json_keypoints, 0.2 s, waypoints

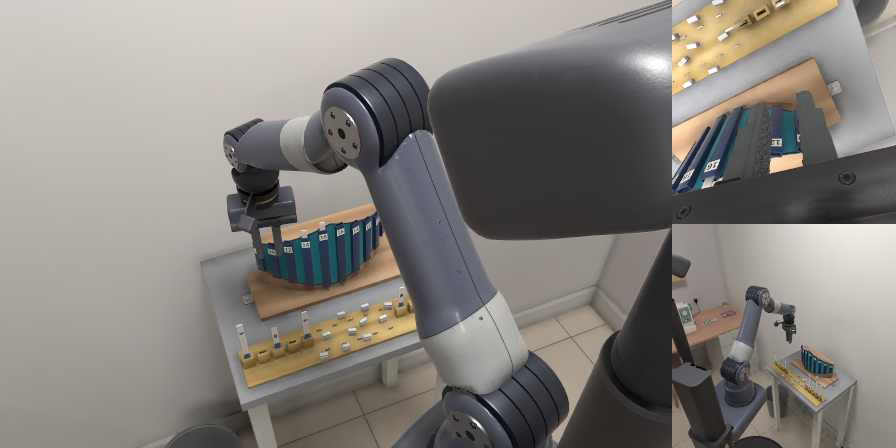R 556 -43 233, -1 1 -100, 57 82 0, 21. Base. Camera -66 370 976, 53 -50 -68, -71 -70 -4
{"arm": {"points": [557.2, -44.7, 353.2, 543.7, -60.0, 233.2, 567.4, -26.2, 233.3]}, "base": [0.0, 0.0, 0.000]}

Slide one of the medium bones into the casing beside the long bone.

{"arm": {"points": [546.2, 2.9, 331.6, 534.5, -13.5, 211.5, 556.1, 21.6, 211.7]}}
